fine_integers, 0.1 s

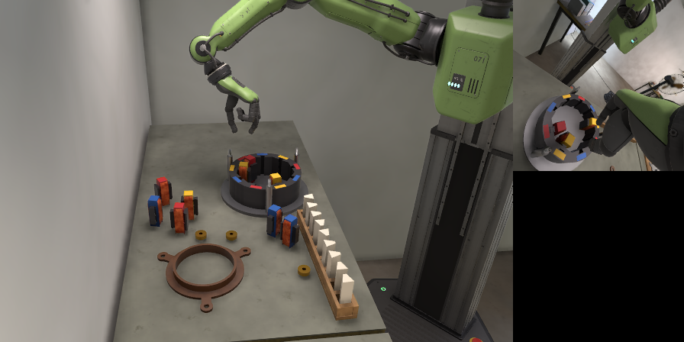R 475 -408 193, 18 15 -97, -60 80 1, 15, tips 15 25 124, 15 68 125, 6 43 73, -10 40 66. Base. Camera 1272 397 725, -63 -59 -50, -69 72 2
47521,-40770,19305,-9289,27721,1207,1531,1464,2548,12394,1538,6848,12512,625,4311,7349,-996,4014,6586,0,0,0

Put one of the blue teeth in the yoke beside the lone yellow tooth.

47158,-40805,19511,-9277,27672,1184,1591,1477,2523,12397,1527,6786,12509,615,4325,7377,-994,4017,6537,705,2,52
